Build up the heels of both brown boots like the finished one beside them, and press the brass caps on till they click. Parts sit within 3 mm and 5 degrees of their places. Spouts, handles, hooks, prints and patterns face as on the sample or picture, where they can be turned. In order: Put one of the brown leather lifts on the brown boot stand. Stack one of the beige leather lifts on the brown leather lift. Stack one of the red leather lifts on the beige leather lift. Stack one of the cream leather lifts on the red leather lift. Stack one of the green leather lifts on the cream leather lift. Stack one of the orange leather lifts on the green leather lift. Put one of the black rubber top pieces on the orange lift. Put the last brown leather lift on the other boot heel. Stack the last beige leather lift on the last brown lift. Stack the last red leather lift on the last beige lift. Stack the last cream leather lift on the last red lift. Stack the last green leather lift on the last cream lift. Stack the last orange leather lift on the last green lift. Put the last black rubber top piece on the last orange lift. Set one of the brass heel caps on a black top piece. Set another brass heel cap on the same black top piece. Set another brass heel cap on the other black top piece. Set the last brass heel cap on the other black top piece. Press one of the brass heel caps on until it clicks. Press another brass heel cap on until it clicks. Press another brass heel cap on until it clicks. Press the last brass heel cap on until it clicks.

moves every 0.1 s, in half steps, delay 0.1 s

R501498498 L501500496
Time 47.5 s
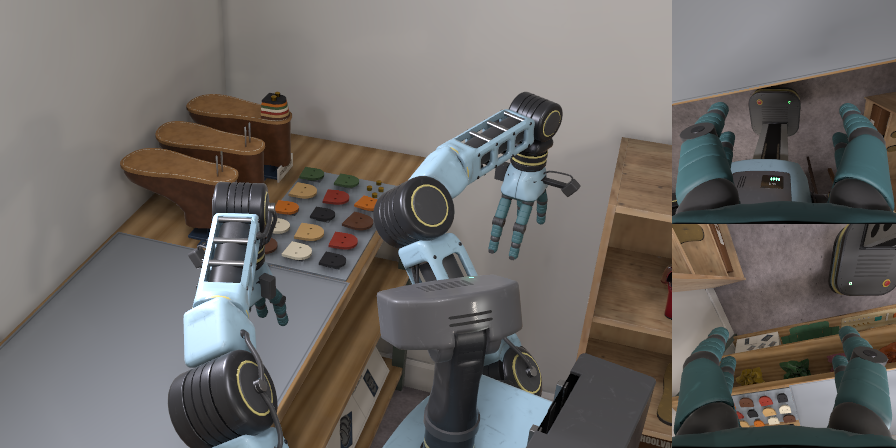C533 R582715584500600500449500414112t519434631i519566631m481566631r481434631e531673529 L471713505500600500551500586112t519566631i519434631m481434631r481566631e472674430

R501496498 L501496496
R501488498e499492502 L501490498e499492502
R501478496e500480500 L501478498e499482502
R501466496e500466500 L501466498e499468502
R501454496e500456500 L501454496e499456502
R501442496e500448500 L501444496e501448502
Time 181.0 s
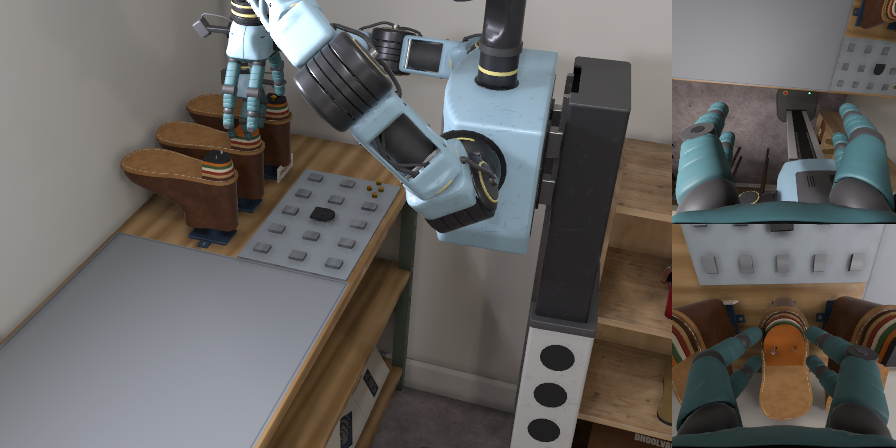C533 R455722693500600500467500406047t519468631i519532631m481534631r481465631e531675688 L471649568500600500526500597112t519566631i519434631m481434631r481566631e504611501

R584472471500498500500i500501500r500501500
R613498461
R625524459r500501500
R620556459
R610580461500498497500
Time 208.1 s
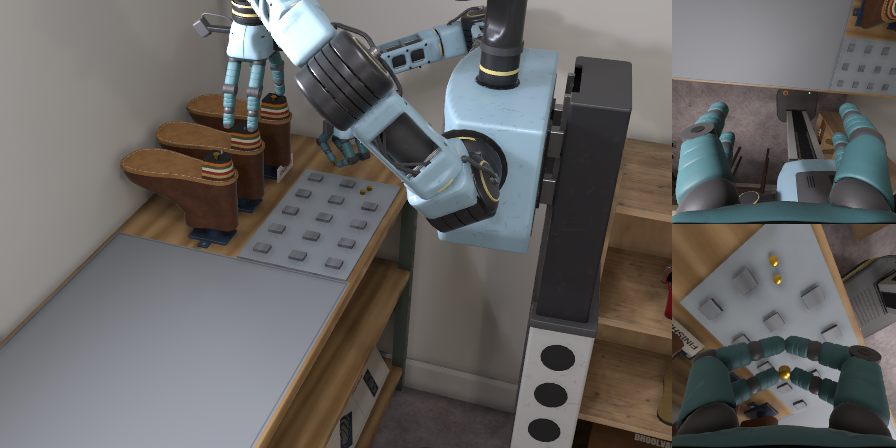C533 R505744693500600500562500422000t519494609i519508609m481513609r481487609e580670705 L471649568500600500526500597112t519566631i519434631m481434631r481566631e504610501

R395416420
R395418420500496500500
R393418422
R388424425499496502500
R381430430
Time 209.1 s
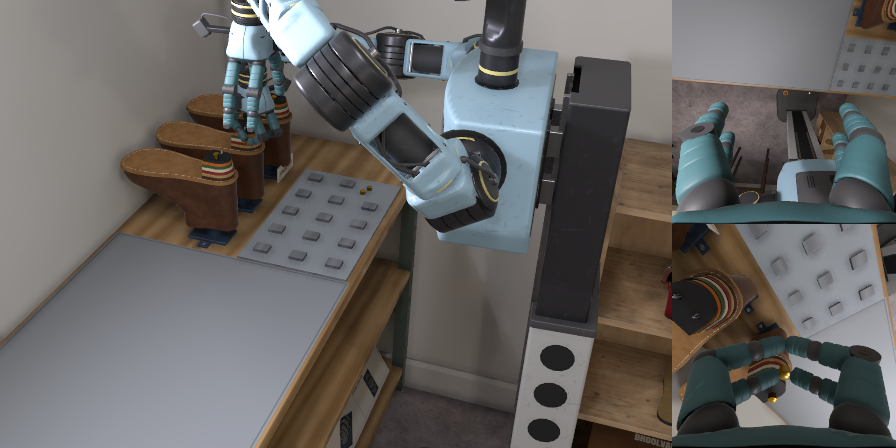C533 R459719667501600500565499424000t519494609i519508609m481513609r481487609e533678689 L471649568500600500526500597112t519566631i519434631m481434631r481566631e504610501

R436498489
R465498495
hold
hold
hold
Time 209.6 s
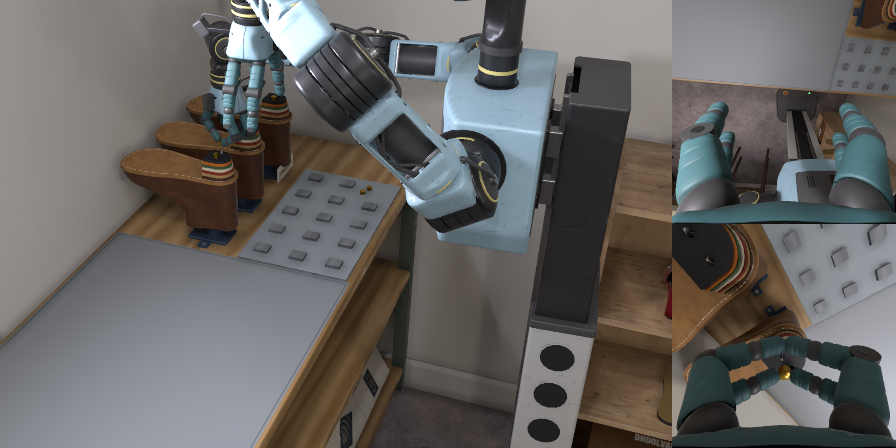C533 R448719665501600500565500424000t519494609i519508609m481513609r481487609e522675679 L471649568500600500526500597112t519566631i519434631m481434631r481566631e504610501

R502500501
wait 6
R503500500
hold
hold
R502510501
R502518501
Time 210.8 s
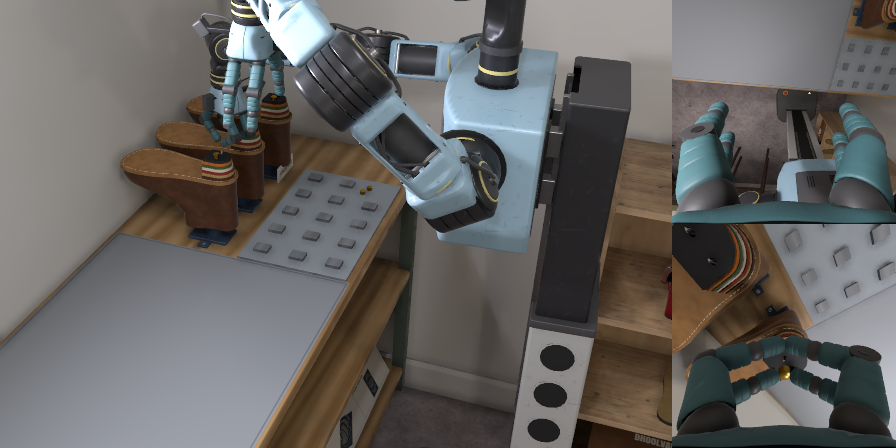C533 R448719666500600500565500424000t519494609i519508609m481513609r481487609e523675679 L471649568500600500526500597112t519566631i519434631m481434631r481566631e504610501

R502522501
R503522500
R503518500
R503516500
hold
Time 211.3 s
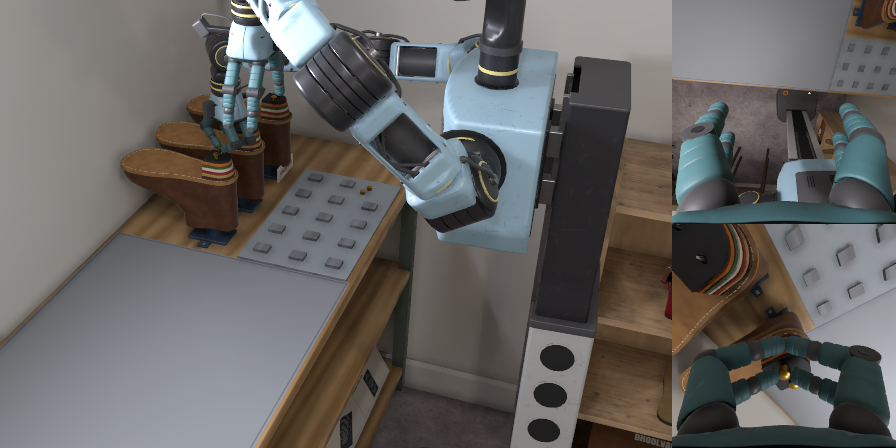C533 R448723666500600500565500424000t519494609i519508609m481513609r481487609e523676679 L471649568500600500526500597112t519566631i519434631m481434631r481566631e504610501

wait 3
Rt500499500r500501500
R503502500t500495500i500504500m500501500r500498500
Rt500491500i500509500m500504500r500495500
R503498500t500490500i500510500m500504500r500495500
R508480499i500507500m500504500
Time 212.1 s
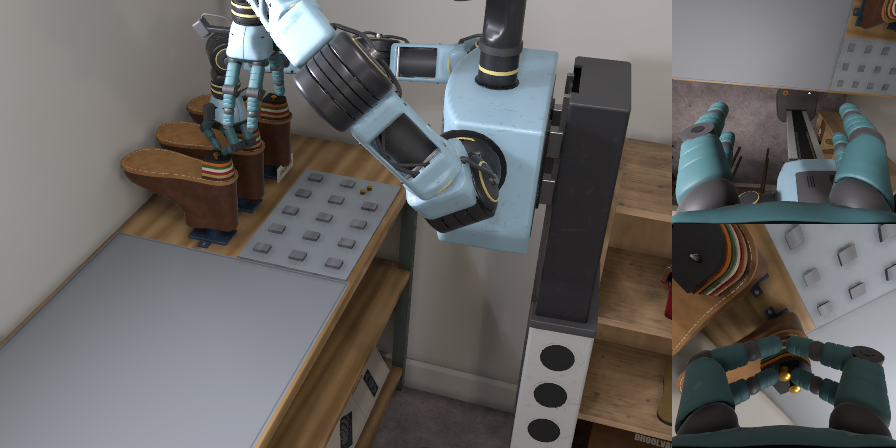C533 R448724666500600500565500424006t519489609i519511609m481515609r481486609e523677679 L471649568500600500526500597112t519566631i519434631m481434631r481566631e504610501

R520464501m500502500
R553464508500498500500
R589476514500496500500
R617498525500494500500
R630516535498494499500
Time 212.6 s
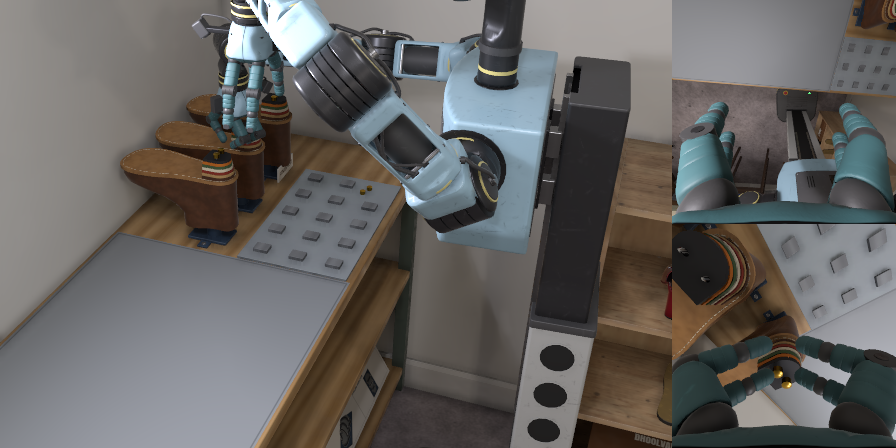C533 R453720667500600501566501425020t519482609i519518609m481518609r481482609e528676684 L471649568500600500526500597112t519566631i519434631m481434631r481566631e504610501

R628536546498494499500
R623552553500494497500
R616564560500494497500
R611572561500494497500
R608574564500494497500
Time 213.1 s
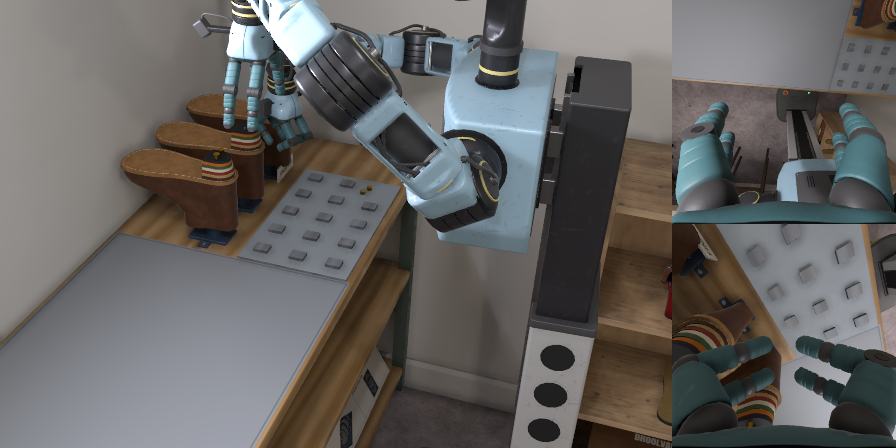C533 R477726676499600500569501427020t519482609i519518609m481518609r481482609e550679698 L471649568500600500526500597112t519566631i519434631m481434631r481566631e504610501

R607576565500494497500
R605574564500494500500
R605574564500494500500
R605574564500494500500
R604574563500494500500
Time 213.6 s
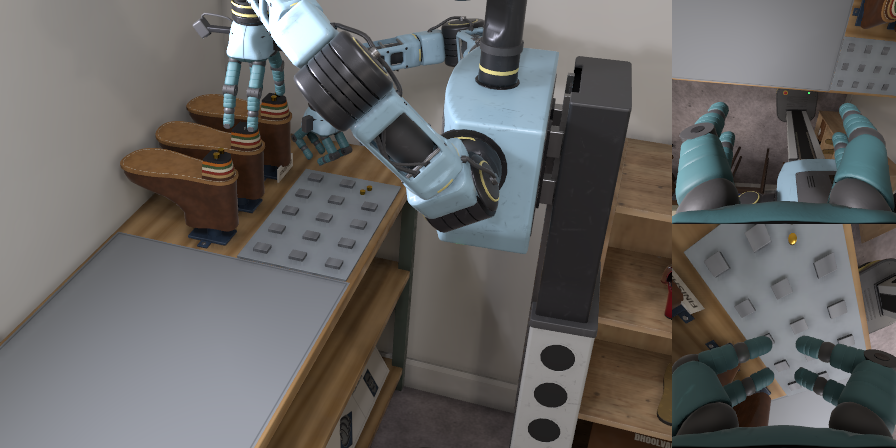C533 R497741688499600500571500430020t519482609i519518609m481518609r481482609e571675704 L471649568500600500526500597112t519566631i519434631m481434631r481566631e504610501

R598578566501494498500
R593582567501494498500
R577580564
R559574557500496500500
R538558545
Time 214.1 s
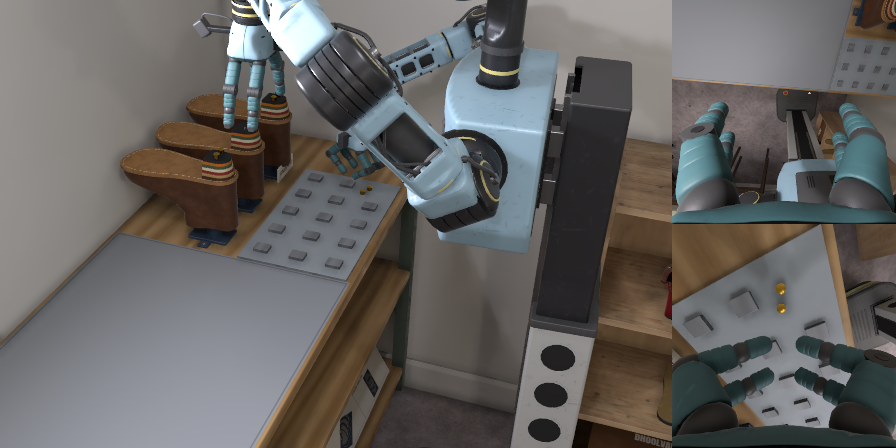C533 R515757701500600500574500433020t519482609i519518609m481518609r481482609e584668705 L471649568500600500526500597112t519566631i519434631m481434631r481566631e504610501

R523542532
R512524517
hold
hold
hold
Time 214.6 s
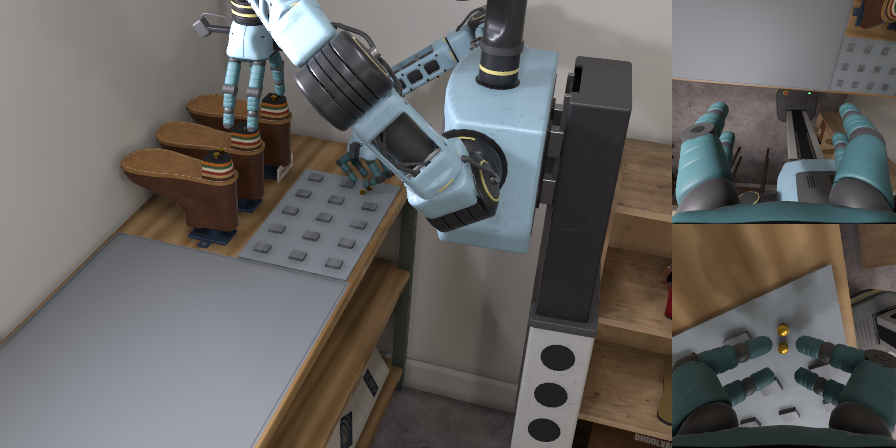C533 R520766708500600500575500434020t519482609i519518609m481518609r481482609e585669705 L471649568500600500526500597112t519566631i519434631m481434631r481566631e504610501

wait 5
R500498497
hold
hold
R500510497
R501522496
R501532496
R503534497
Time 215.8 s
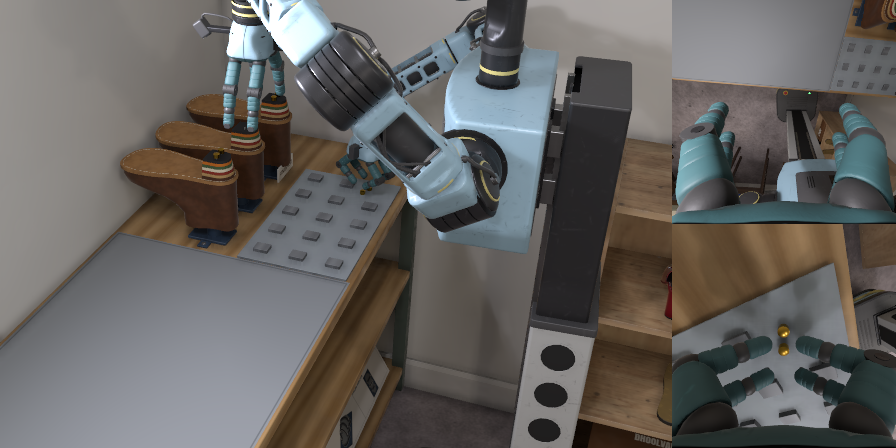C533 R520767708500600500575500434020t519482609i519518609m481518609r481482609e584670705 L471649568500600500526500597112t519566631i519434631m481434631r481566631e504610501

R501530498
R501522498
R501512498
hold
hold
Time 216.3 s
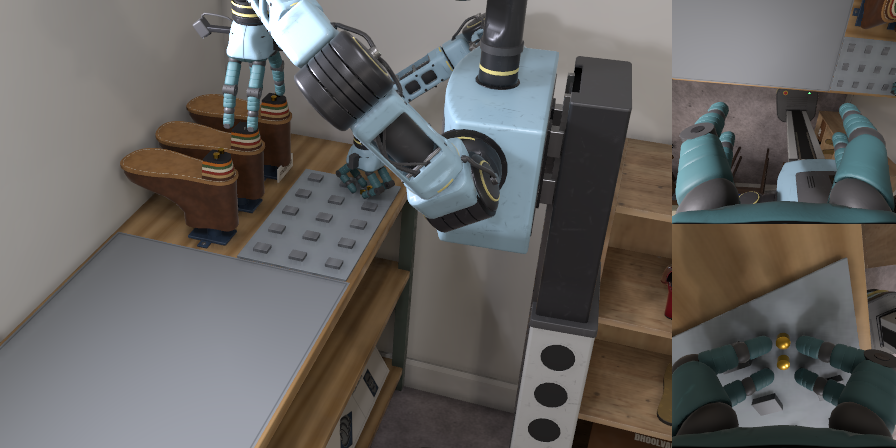C533 R520773708500600500575500434020t519482609i519518609m481518609r481482609e582673704 L471649568500600500526500597112t519566631i519434631m481434631r481566631e504610501

hold
R501502498t500505500i500495500m500495500r500505500
hold
Rt500505500r500505500
Rt500504500i500496500m500495500r500505500
Rt500499501i500501501r500505501
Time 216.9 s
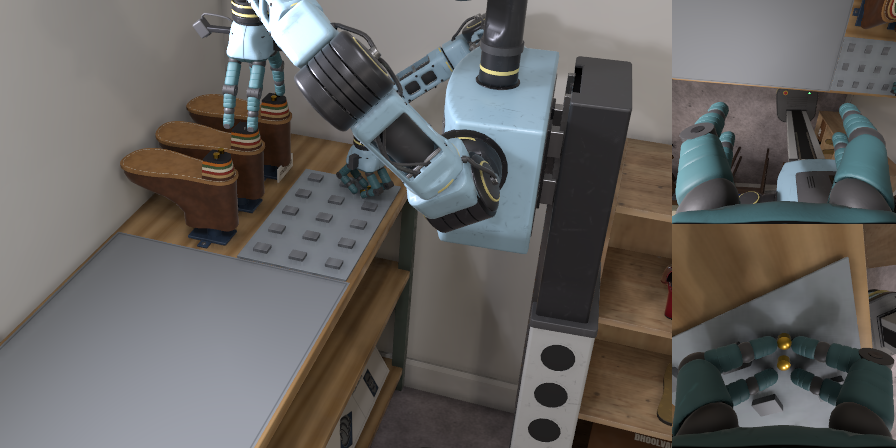C533 R520773708500600500575500434011t519487608i519514609m481514609r481487609e582673704 L471649568500600500526500597112t519566631i519434631m481434631r481566631e504610501

Rm500495500r500505500
Rm500495500r500505500
Rm500495500r500505500
Rm500496500
Rt500501500i500499500m500500499r500500499
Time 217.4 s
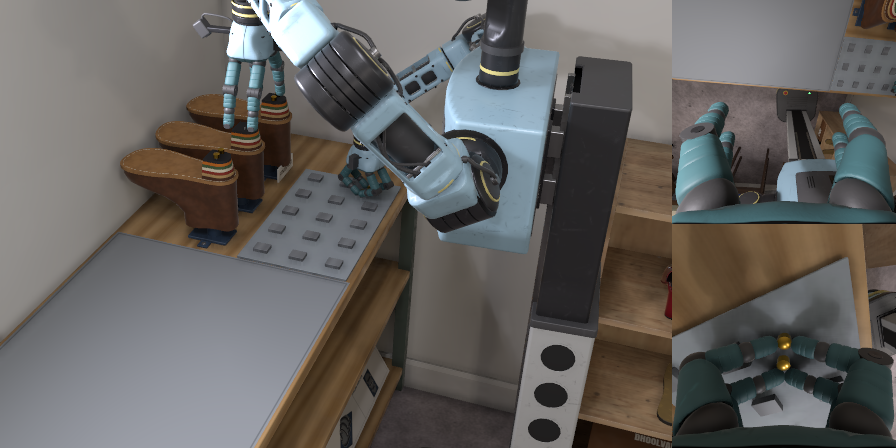C533 R520773708500600500575500434011t519487609i519514609m481507609r481494609e582673704 L471649568500600500526500597112t519566631i519434631m481434631r481566631e504610501

R503500497
R503488497m500500499r500500499
R503474497i500498500
R497452495
R490436487
R473418473500502500500
R458404457500506500500i500499499
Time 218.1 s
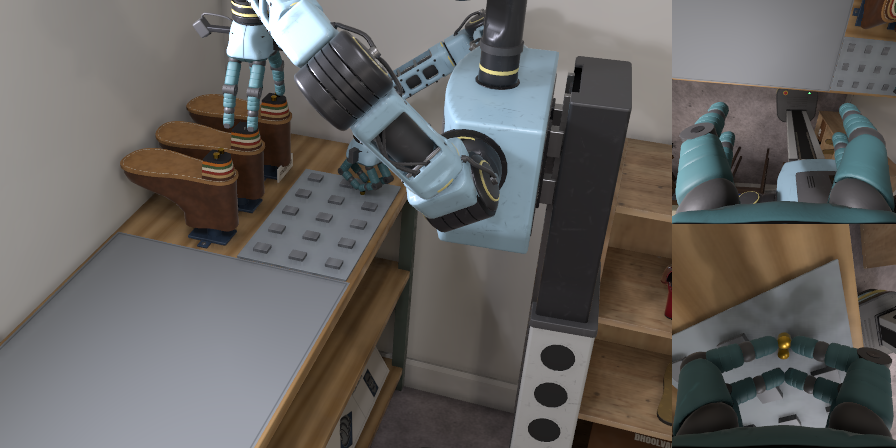C533 R520767707500600500575500434010t519487609i519513609m481508608r481493609e584670705 L471649568500600500526500597112t519566631i519434631m481434631r481566631e504610501

R447394445500508500500
R439390439500508500500
R439388436500508500500
R436388436500510500500
R437388435500510500500
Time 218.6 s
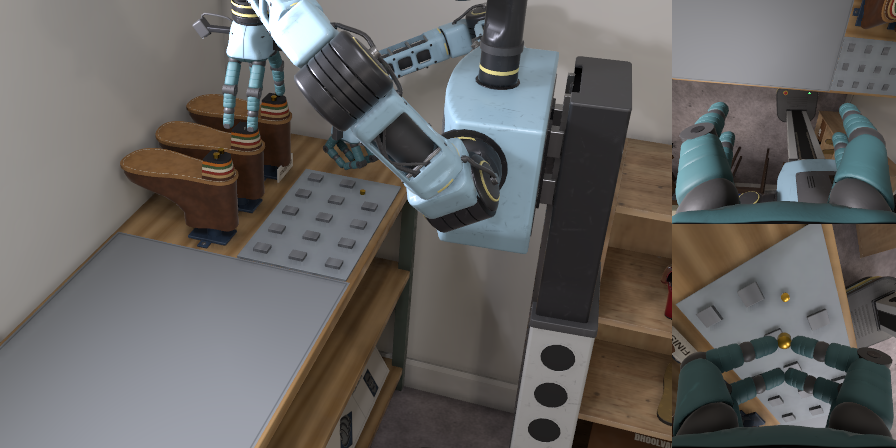C533 R510748698500600500572501431010t519487609i519514609m481508608r481493609e582668705 L471649568500600500526500597112t519566631i519434631m481434631r481566631e504610501

R434388435498510499500e436522499
R430390437498508499500e423522496
R421394442498508499500
R406408453500506500500
R390424466500506500500
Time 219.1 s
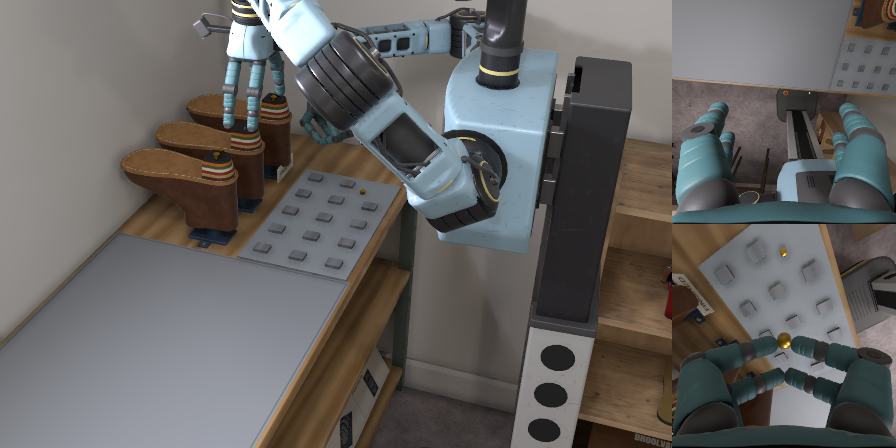C533 R496727686500600500567500426010t519487609i519514609m481508608r481493609e571672705 L471649568500600500526500597112t519566631i519434631m481434631r481566631e504610501

R377450486
R367470501
R363486511
R365494518
R375496519
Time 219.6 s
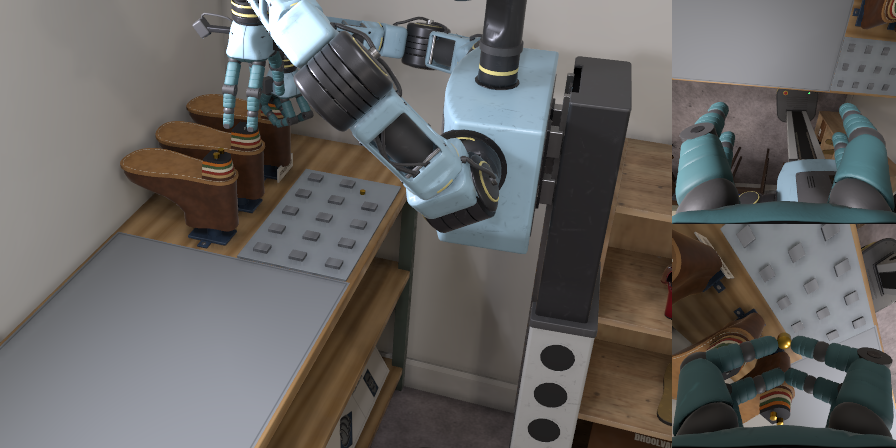C533 R473717684501600499565499424010t519487609i519514609m481508608r481493609e546676698 L471649568500600500526500597112t519566631i519434631m481434631r481566631e504610501

R391498519
R416498513
R443500510
R469500506
hold
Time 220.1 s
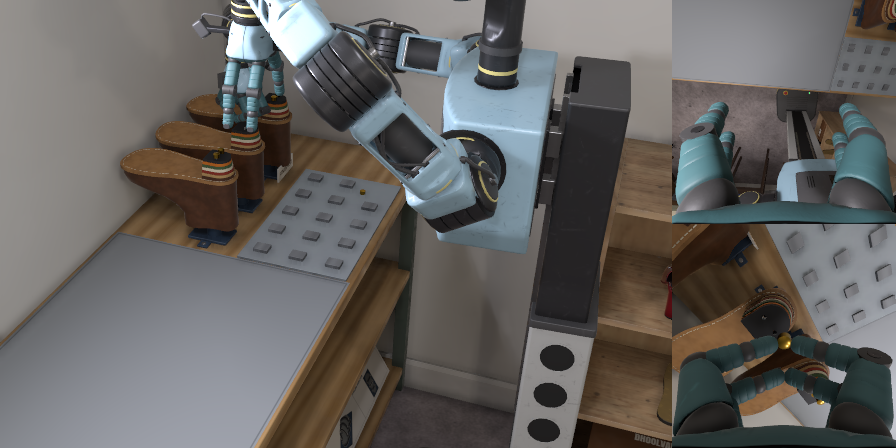C533 R452717687501600499566499424010t519487609i519514609m481508608r481493609e528673685 L471649568500600500526500597112t519566631i519434631m481434631r481566631e504610501

hold
hold
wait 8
R504500498
hold
hold
